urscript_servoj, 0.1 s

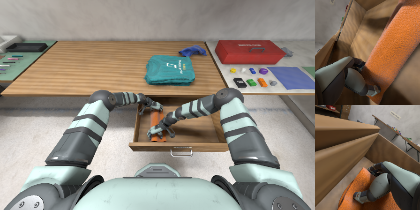R joints 90 12 39 93 3 -18 -89, 353 14 660, -30 0 -95, 1 100 0, 57, tips 13 3 104, 18 73 105, 3 73 105, -11 73 102. L joints 88 0 19 56 -20 -23 -87, 568 12 659, 19 0 -98, 1 100 0, 53, tips 12 -7 104, 18 -72 105, 4 -72 105, -11 -72 102. Torso joints 648. Base. Head 0 55. Camera 127 0 1370, 57 0 -82, 0 -100 0
servoj([1.5749, 0.2143, 0.6753, 1.6270, 0.0579, -0.3086, -1.5568]) # right
rq_move(73) # right
set_thumb([0.013, 0.003, 0.104]) # right
set_index([0.018, 0.073, 0.105]) # right
set_middle([0.003, 0.073, 0.105]) # right
set_ring([-0.011, 0.073, 0.102]) # right
servoj([1.5437, 0.0072, 0.3388, 0.9780, -0.3455, -0.3993, -1.5242]) # left
rq_move(88) # left
set_thumb([0.012, -0.007, 0.104]) # left
set_index([0.018, -0.072, 0.105]) # left
set_middle([0.004, -0.072, 0.105]) # left
set_ring([-0.011, -0.072, 0.102]) # left
set_torso([0.648])
set_base([0.000, 0.000, 0.0000])
set_head([0.0002, 0.9599])

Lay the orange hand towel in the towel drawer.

servoj([1.5738, 0.2150, 0.6752, 1.6264, 0.0569, -0.3088, -1.5578]) # right
rq_move(53) # right
set_thumb([0.013, 0.000, 0.104]) # right
set_index([0.018, 0.075, 0.105]) # right
set_middle([0.003, 0.076, 0.105]) # right
set_ring([-0.011, 0.076, 0.102]) # right
rq_move(63) # left
set_thumb([0.012, -0.003, 0.104]) # left
set_index([0.018, -0.076, 0.105]) # left
set_middle([0.004, -0.076, 0.105]) # left
set_ring([-0.010, -0.077, 0.102]) # left
set_base([0.000, 0.000, 0.0001])
set_head([0.0001, 0.9573])
